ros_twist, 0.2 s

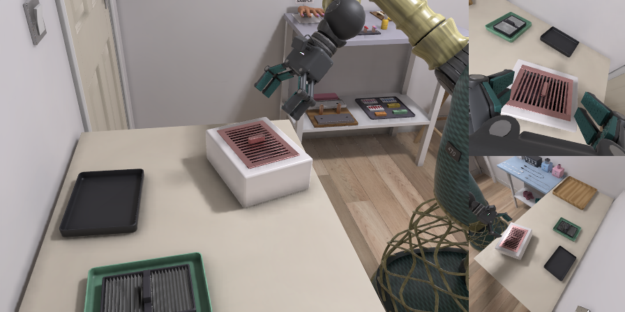R 660 -11 980, 66 22 -72, 32 -95 1, 112. Camera 843 818 1392, -9 -83 -55, -99 11 0

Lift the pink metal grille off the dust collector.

twist: {linear: {x: 0.027, y: 0.010, z: -0.026}, angular: {x: 0.00, y: 0.00, z: 0.00}}
gripper: {position: 0.072}
